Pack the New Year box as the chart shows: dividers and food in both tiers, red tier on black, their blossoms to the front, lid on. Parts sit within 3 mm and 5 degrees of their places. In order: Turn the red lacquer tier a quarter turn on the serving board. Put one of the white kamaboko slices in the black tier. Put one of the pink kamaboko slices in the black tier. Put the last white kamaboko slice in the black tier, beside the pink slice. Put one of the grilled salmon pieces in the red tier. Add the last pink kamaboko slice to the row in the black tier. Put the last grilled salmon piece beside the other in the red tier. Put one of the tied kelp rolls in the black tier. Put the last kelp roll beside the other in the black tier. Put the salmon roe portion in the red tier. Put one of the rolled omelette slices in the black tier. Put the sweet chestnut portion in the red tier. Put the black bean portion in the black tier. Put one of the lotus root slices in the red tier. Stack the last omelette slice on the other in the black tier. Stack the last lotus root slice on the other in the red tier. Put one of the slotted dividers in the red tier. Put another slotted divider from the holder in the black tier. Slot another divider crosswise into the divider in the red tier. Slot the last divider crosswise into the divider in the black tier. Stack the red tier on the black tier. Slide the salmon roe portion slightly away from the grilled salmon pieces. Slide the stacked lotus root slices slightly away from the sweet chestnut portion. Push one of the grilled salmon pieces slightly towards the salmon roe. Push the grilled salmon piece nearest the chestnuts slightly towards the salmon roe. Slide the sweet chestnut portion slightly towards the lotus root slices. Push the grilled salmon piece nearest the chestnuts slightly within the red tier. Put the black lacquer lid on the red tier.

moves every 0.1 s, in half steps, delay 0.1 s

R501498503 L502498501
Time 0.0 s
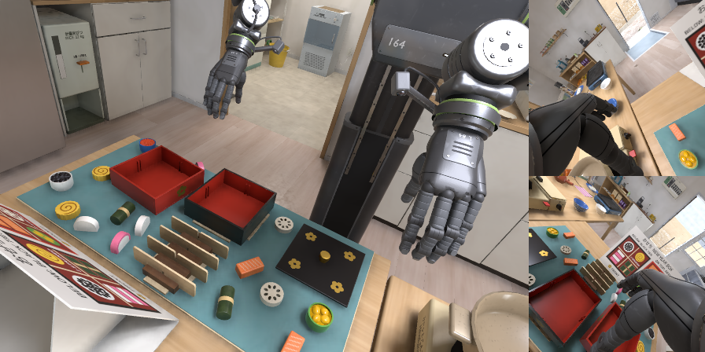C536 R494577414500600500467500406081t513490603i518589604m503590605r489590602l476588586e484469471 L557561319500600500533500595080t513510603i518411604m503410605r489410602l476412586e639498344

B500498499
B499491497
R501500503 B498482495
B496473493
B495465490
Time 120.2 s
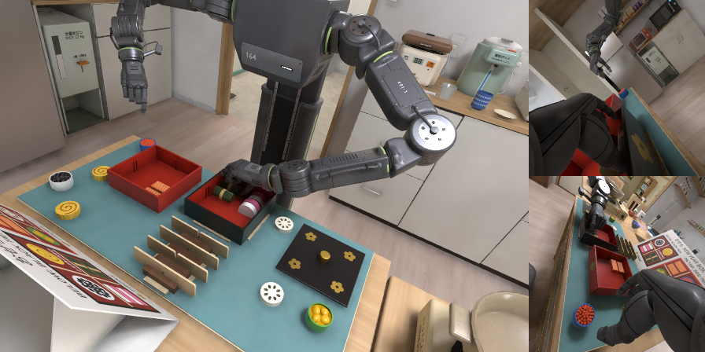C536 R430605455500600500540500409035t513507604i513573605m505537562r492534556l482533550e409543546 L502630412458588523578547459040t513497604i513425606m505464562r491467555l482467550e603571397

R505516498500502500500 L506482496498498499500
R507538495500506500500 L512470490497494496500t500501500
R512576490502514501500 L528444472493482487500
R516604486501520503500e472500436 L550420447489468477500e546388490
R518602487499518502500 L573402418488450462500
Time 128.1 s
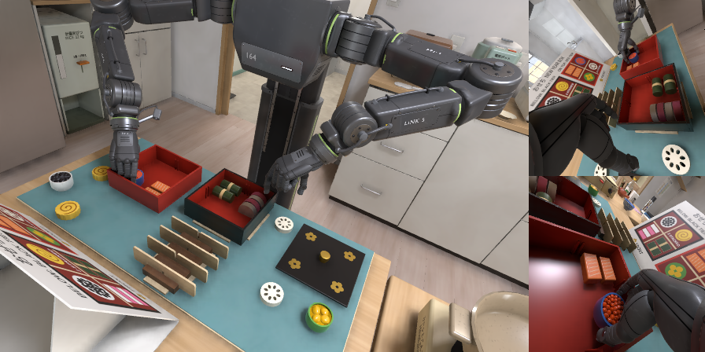C536 R438631408500600500529500404037t513505605i512573606m505537561r491534554l482534548e403552490 L530605380500600500599500516043t513499604i513423606m505463562r491467555l482467550e621540402

R500476500e497480496
R500458500
R496438498
R487432486498500504500
R467442463497500510500
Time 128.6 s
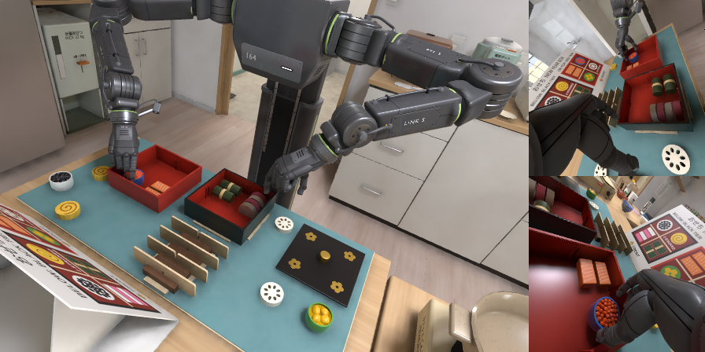C536 R438624407500600500529500404037t513505605i512573606m505537562r491534555l482534549e402547491 L530605380500600500599500516043t513499604i513423606m505463562r491467555l482467550e621540402

R443466435496500516500
R420494406493500523500
R406524389491500527500e532510415
R401552382490500529500e544528404
R411564397491502527500e550542406
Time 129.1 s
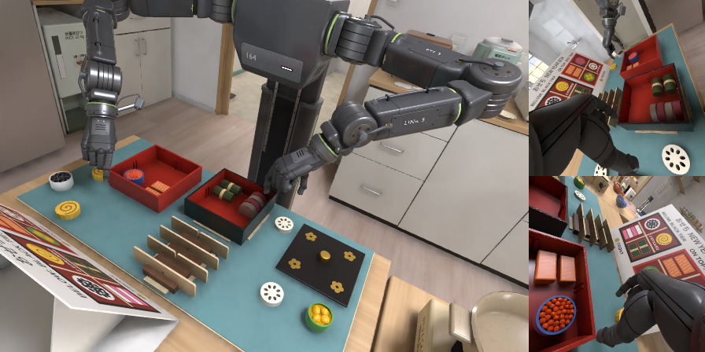C536 R424621391487599497529500404037t513505605i512573606m505537562r491534555l482534549e406546478 L530605380500600500599500516043t513499604i513423606m505463562r491467555l482467550e621540402

R431558420493502523500e547544425
R456540451e535536448
R476522477495500509500e521520472
hold
hold
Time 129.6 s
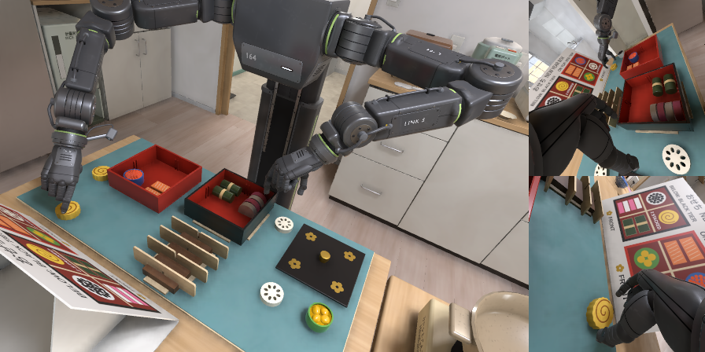C536 R412630378476597493528501404037t513505605i512573606m505537562r491534555l482534549e413552468 L530605380500600500599500516043t513499604i513423606m505463562r491467555l482467550e621540402

R499500502
hold
R501500503
R501510503
R501520503
R501528503499502502500
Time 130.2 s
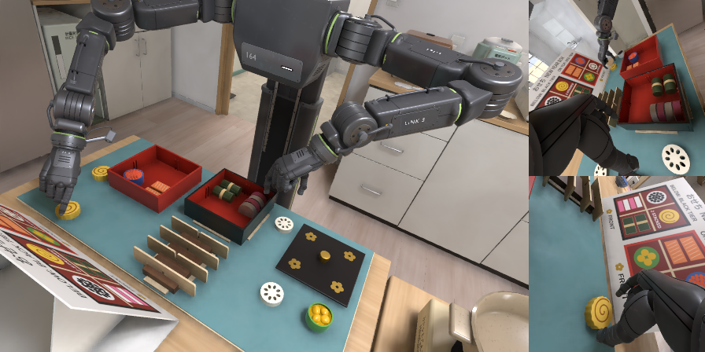C536 R412631378475597493528500404037t513505605i512573606m505537562r491534555l482534549e413553468 L530605380500600500599500516043t513499604i513423606m505463562r491467555l482467550e621539402

R502530501
R502526501
R501518503
hold
R501502503
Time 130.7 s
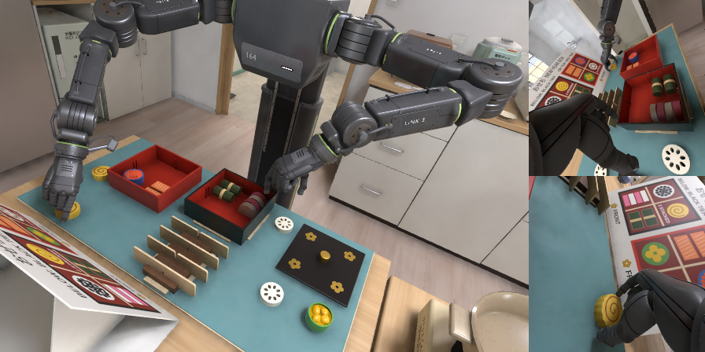C536 R412637378475596493528500404037t513505605i512573606m505537562r491534555l482534549e415556467 L530605380500600500599500516043t513499604i513423606m505463562r491467555l482467550e621539402

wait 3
Rt500503500i500496500l501499501
hold
Rt500503500i500496500
Rt500503500i500496500
Rt500503500i500496500
Rt500503500i500495500
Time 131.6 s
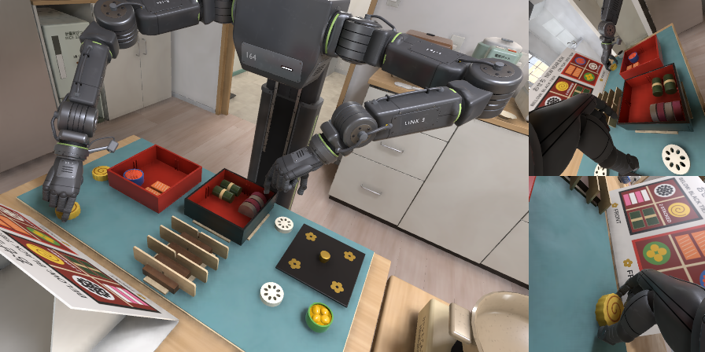C536 R412637378475596493528500404030t513509605i512566606m505537562r491534555l482533550e415556467 L530605380500600500599500516043t513499604i513423606m505463562r491467555l482467550e621539402

Rt500499500i500499500
Rt500503500i501496500m500500499r500500499l500500499
Rm500500498r500500498l500500498
R501494503
R512484504t500504499i500496499m500500498r500500498
R532470507m500500498r500501498l500501499
R569442515501502498500
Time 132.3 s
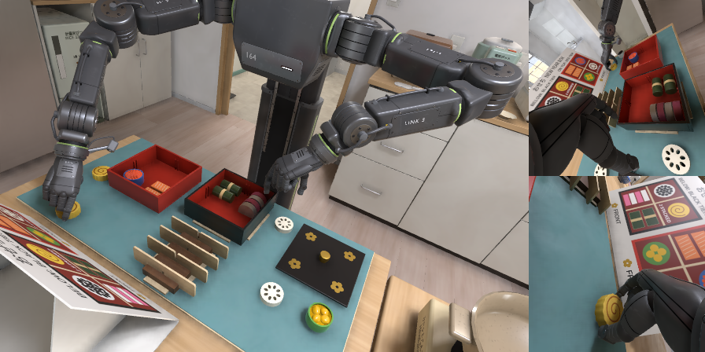C536 R413636378475596493528500404029t513509605i513565605m505537560r491533553l482533548e414555467 L530605380500600500599500516043t513499604i513423606m505463562r491467555l482467550e621539402

R612408523500504500500t500504500
R651380530500506500500
R674364532500506500500e496446495
R685374533500506500500e513452471
R687400534501506498500e531464448
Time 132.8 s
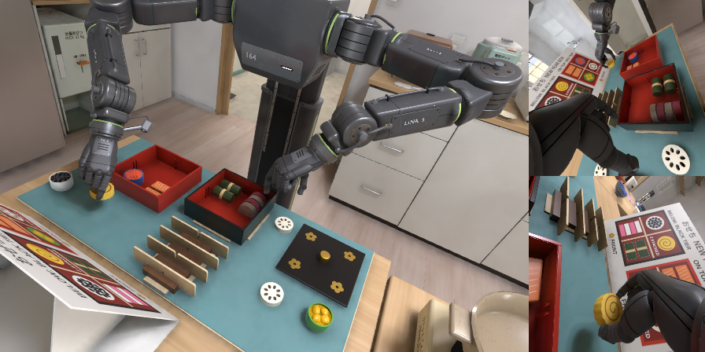C536 R438616382474596493525500403028t513510604i513565605m505537558r491534552l482534547e411545469 L530605380500600500599500516043t513499604i513423606m505463562r491467555l482467550e621539402

R688444535501506498500e545484433
R688486535503506499500
R680532533502506501500
R663576531500506500500
R628594527
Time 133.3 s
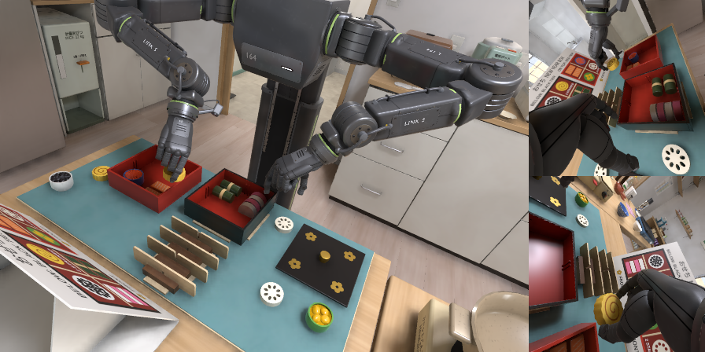C536 R476610388474596495520501402028t513510604i513565605m505537558r491534552l482534547e424548454 L530605380500600500599500516043t513499604i513423606m505463562r491467555l482467550e621540402

R582586519e564566463
R541560512t500504500i500496500
R517532506501500498500
hold
hold
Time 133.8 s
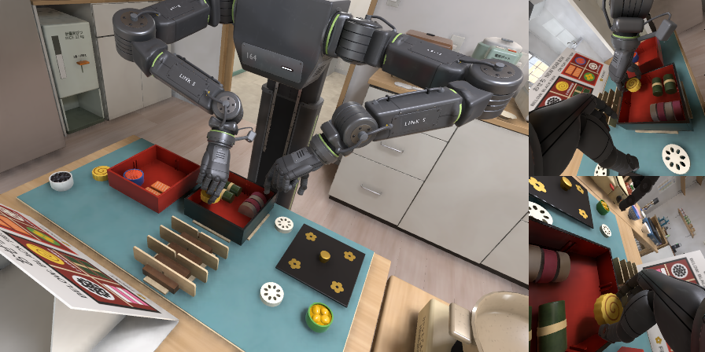C536 R490624391474597496519501402027t513511605i512564605m505537558r491534552l482534547e432557449 L530605380500600500599500516043t513499604i513423606m505463562r491467555l482467550e621540402

hold
hold
R496510503498500499500
R495524502
R495538502497502501500
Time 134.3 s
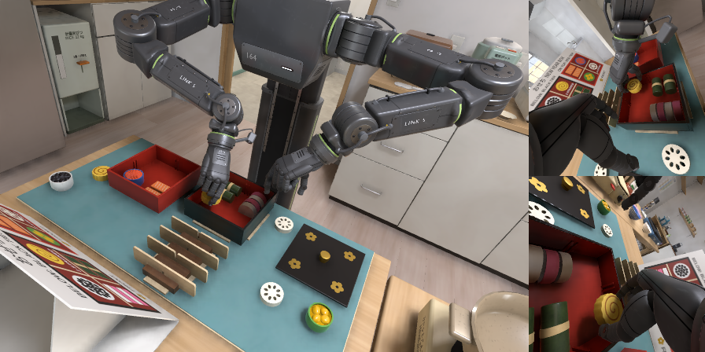C536 R490625391475597496519500402027t513511605i512564605m505537558r491534552l482534547e432558449 L530605380500600500599500516043t513499604i513423606m505463562r491467555l482467550e621540402

R497542501
R499540502
R499534502
R499526502
R499516502
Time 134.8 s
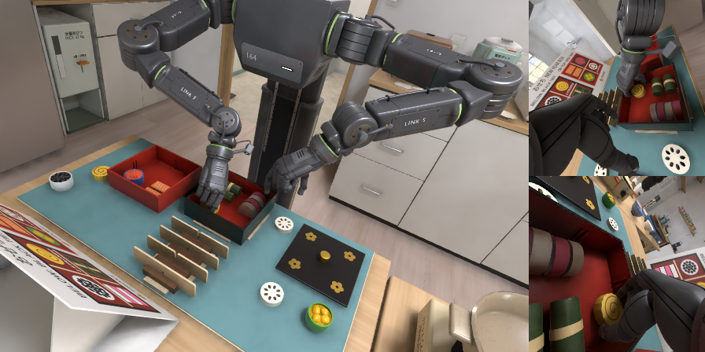C536 R489633391474597495518500402027t513511605i512564605m505537558r491534552l482534547e434564450 L530605380500600500599500516043t513499604i513423606m505463562r491467555l482467550e621540402

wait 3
Rt500503500i500497500 Lt500497500i500502500
Rt500501500i500499500
Rt500499500i500501500 Lt500496500i500504500m500500498r500499498l500500499
Rt500498500i500501500 Lt500499500i499500500m500500501r500499500l500500501
Rt500498500i500502500 Lt500496500i500503500m500500499r500500499l501500500
Rt500497500i500503500 Lt500499500i500501500m500500501r500500501l501500501
Rt500495500i500507500m500500501r500500501 Lt500497500i500504500m500500499l500500499
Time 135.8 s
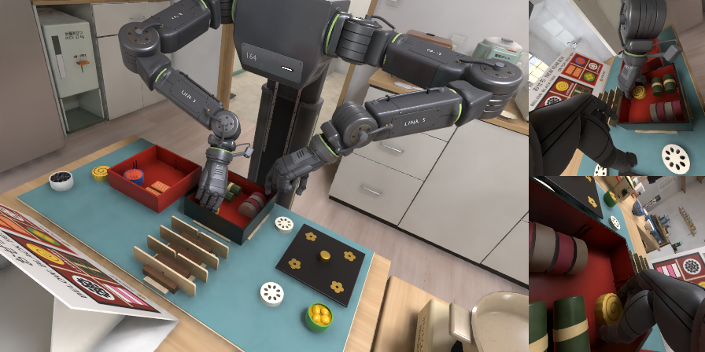C536 R489634390474597495518500402030t512509605i512567605m505537558r491534552l482534547e434564450 L530605380500600500599500516036t512494604i513427605m505463562r492466555l482467550e621540402

Ri500507500m500500502r500500502l500500501 Lt500501500i500500499m500500501r500500501l500500501
Rt500498500m500500503l500499502 Li500499500
Rr500500502
Rm500500502l501499502
R499496502
R499490502r500500501 L500498500l500500499
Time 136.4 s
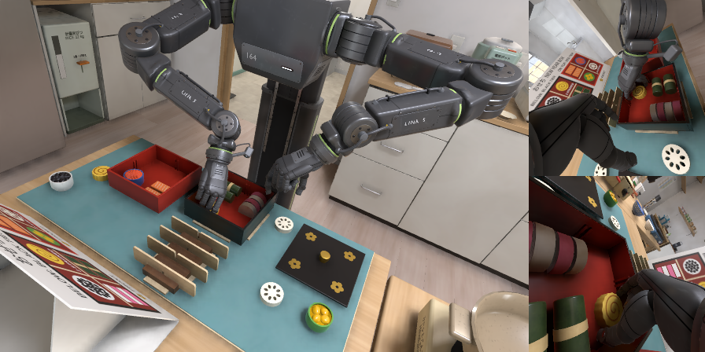C536 R489634390474597495518500402037t512505605i512573605m505536562r492534555l482533550e434564450 L530605380500600500599500516037t512495604i513426605m505463562r492466556l482467551e621540402

R499480502e495484497 L505498489
R498466504e493478496 L513498471501498498500
R494442504e483462498 L525500437499496497500
R484418505501500498500e471448503 L537504405500494496500
R450400510501502494500e442432526 L547518376501492494500
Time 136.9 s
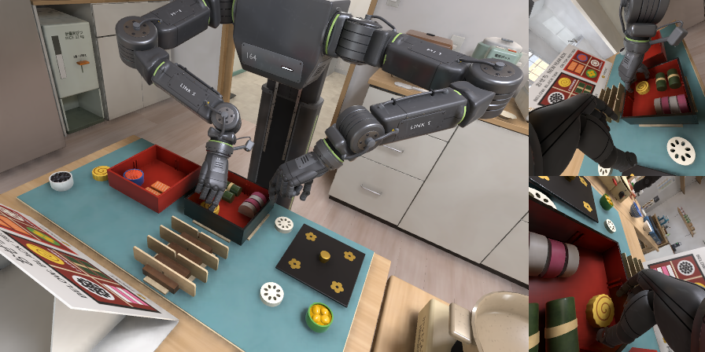C536 R488626391475597495518500402037t513505605i512573605m505537562r492534555l482533550e432559450 L533605372501600500598499517037t512495604i513426605m505463562r492466556l482467550e621539402

R409390516503502490500 L553532361501490494500
R366390526502504487500 L556554354501488494500
R336394531504504484500 L556570354499488493500
R319416534505506482500e396434638 L556580358499488493500
R315440534505506482500 L552578367499490493500
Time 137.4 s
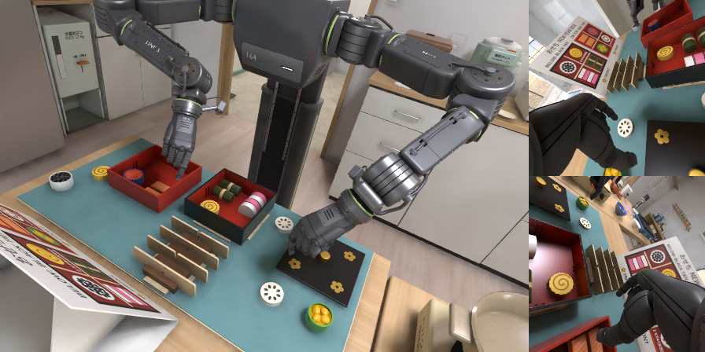C536 R463606395483598497516500401037t512505605i512573605m505537562r492534555l482533550e411544468 L544616342505600503597494524037t512495604i513426605m505463562r492466556l482467550e612543395

R312466535503506481500 L542564396498492495500
R312484535503506481500e451478628 L528546427e440530472
R315500534502506483500e467488609 L515526461e462514483
R326512533502506483500e479496586 L506512483496498498500e479506492
R359518527500506487500e487502561
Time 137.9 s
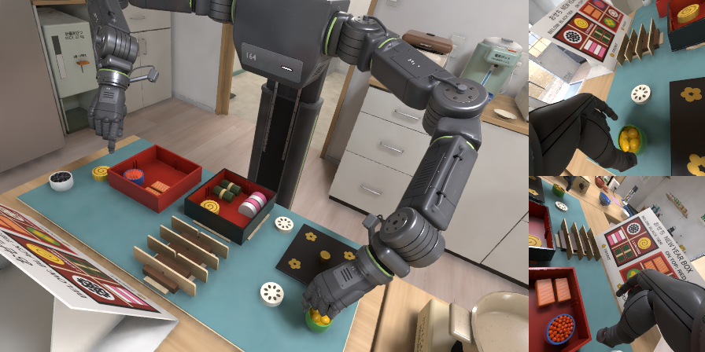C536 R427603402496600500512500401037t512505605i512573605m505537562r492534555l482533550e401540494 L550626327507600503596492527037t512495604i513426605m505463562r492466556l482467550e601549389

R398516520500504491500
R442512513
R472506506
hold
hold
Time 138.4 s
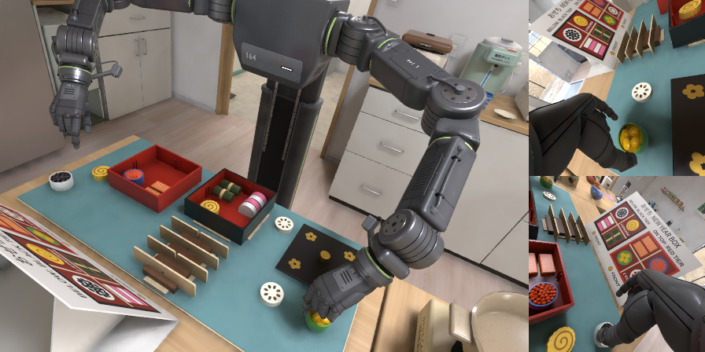C536 R413605404500600500510500401037t512505605i512573605m505537562r492534555l482533550e400540498 L550626327508600502596492528037t512495604i513426605m505463562r492466556l482467550e601549389

R501498503500500500500
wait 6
L501496503
hold
hold
hold
L499510502
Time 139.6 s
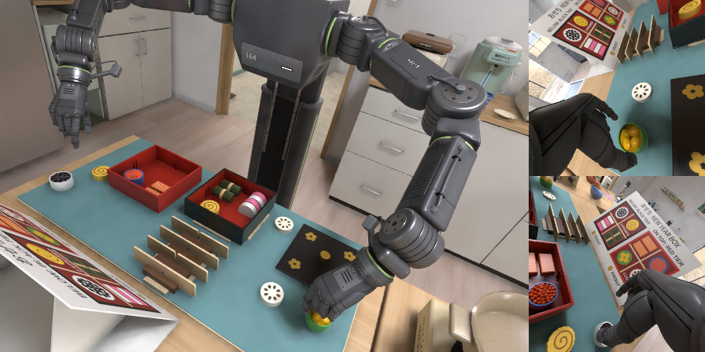C536 R413605404500600500510500401037t512505605i512573605m505537562r492534555l482533550e400540498 L550626327508600502596492528037t512495604i513426605m505463562r492466556l482467550e602549389

L501522503
L501536503
L501538503
L501532503
L499520502
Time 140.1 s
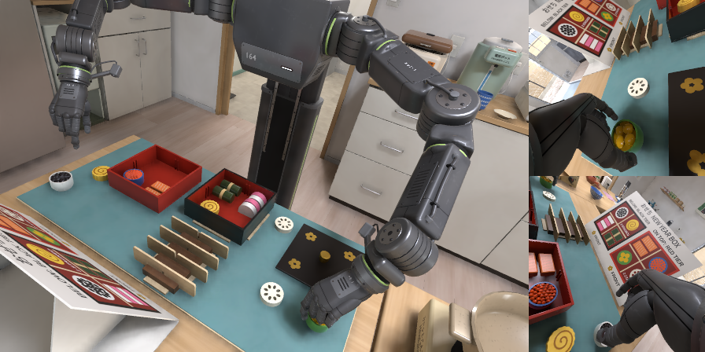C536 R413605404500600500510500401037t512505605i512573605m505537562r492534555l482533550e400540498 L550632327508600503596492528037t512495604i513426605m505463562r492466556l482467550e600553389

hold
L501504503
hold
L501500503
hold
